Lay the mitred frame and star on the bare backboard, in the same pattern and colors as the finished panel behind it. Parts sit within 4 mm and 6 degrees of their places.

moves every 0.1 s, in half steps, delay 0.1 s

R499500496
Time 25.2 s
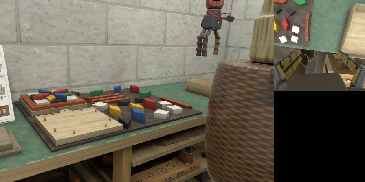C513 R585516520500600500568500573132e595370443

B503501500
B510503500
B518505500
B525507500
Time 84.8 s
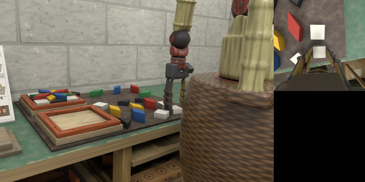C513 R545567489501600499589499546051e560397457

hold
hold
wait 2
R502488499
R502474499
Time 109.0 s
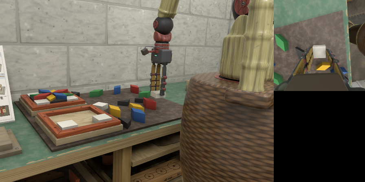C513 R526554499500600500544500410048e554391452

R402500440498492501500
R402500440500492503500
R403500441500492503500
R401500442500494503500
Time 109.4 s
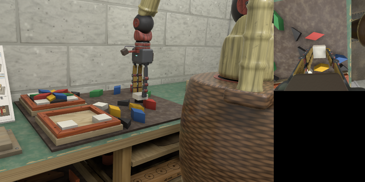C513 R505554488501600500549499413048e543392446

R401500442500494503500
R403500441498492501500
R402500444498492501500
R402500444498492501500
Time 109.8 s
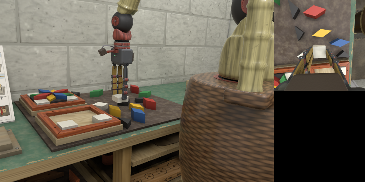C513 R485554476501600500553500415048e532393439

R405500444500492503500
R409500447500492503500
R426502457500494503500
R445504467
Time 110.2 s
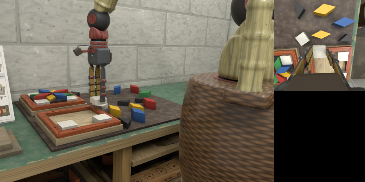C513 R464554465501600500558500418048e522397433

R470508482
R487510492498498501500
R499512498
R503510500
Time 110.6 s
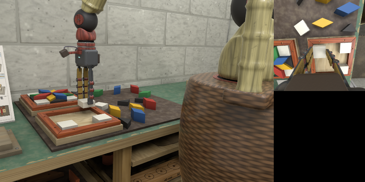C513 R456556460501600500559499420048e517400431

hold
hold
hold
hold
hold
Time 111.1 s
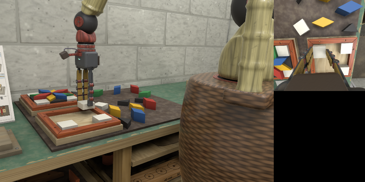C513 R456557460501600499560499420048e517401431

R504500502
hold
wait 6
R502502499
R502506499
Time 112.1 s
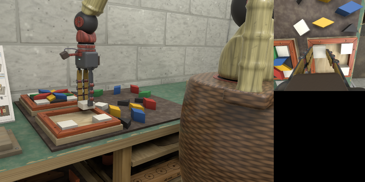C513 R456557461501600499560499420048e517401432

R502508499
R504510499
R504510499
R506510501
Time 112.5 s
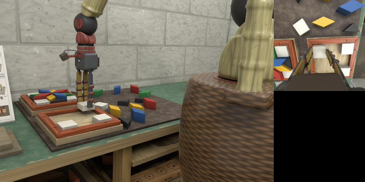C513 R456559461501600499560499420048e516402432

R504510502
R502510503
R502510503
R502508503
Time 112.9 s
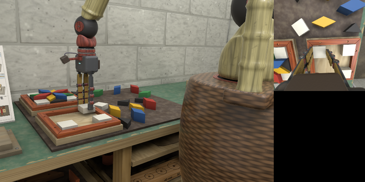C513 R456561461501600499560499420048e515403433

hold
R503500500501500502500
hold
hold
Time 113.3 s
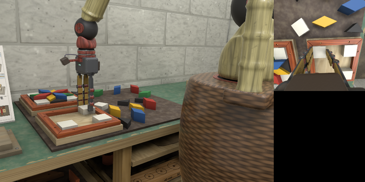C513 R456562461500600499560499420048e514404433

R503500500500500500510
R503500500500500500508
hold
hold
